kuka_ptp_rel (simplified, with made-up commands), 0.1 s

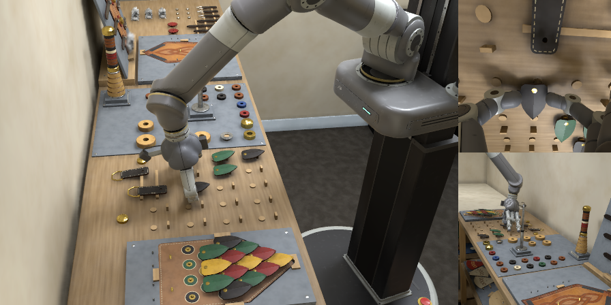R joints -20 55 -30 97 18 57 62, 582 -21 16, -18 0 -98, -22 -98 4, 34, tips 0 -31 158, 30 120 161, 0 26 160, -30 121 160. Torso joints 829. Base. Camera 864 953 861, -30 -75 -59, -93 36 2

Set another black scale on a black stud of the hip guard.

PTP_REL {A1 -0.05, A2 -0.15, A3 -0.07, A4 0.04, A5 -0.11, A6 0.13, A7 0.00}
GRIP(18.8)
